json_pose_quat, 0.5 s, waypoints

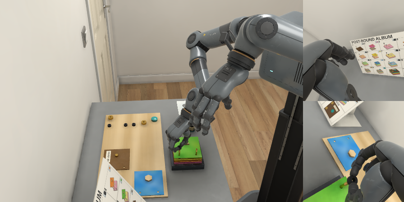R 454 -223 952, -1 1 -100, 99 -10 -1, 5, tips 17 30 107, 25 58 109, 6 45 63, -14 43 56. L 604 59 1367, 0 0 -100, -100 0 0, 96, tips 17 13 122, 29 -106 123, 6 -107 125, -18 -107 121. Base. Camera 1103 477 1858, -49 -66 -58, -79 61 -3
{"right": {"position": [0.454, -0.223, 0.952], "rotation": [0.008, -0.742, -0.670, 0.000], "gripper": 0.005, "thumb": [0.017, 0.030, 0.107], "index": [0.025, 0.058, 0.109], "middle": [0.006, 0.045, 0.063], "ring": [-0.014, 0.043, 0.056]}, "left": {"position": [0.604, 0.059, 1.367], "rotation": [0.000, -0.707, 0.707, 0.000], "gripper": 0.096, "thumb": [0.017, 0.013, 0.122], "index": [0.029, -0.106, 0.123], "middle": [0.006, -0.107, 0.125], "ring": [-0.018, -0.107, 0.121]}, "base": [0.000, 0.000, 0.000]}

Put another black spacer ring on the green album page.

{"right": {"position": [0.454, -0.223, 0.936], "rotation": [0.007, -0.741, -0.672, -0.002], "gripper": 0.000, "thumb": [0.019, 0.036, 0.105], "index": [0.025, 0.052, 0.106], "middle": [0.006, 0.045, 0.064], "ring": [-0.013, 0.042, 0.056]}, "left": {"position": [0.603, 0.059, 1.367]}, "base": [0.000, 0.000, -0.001]}
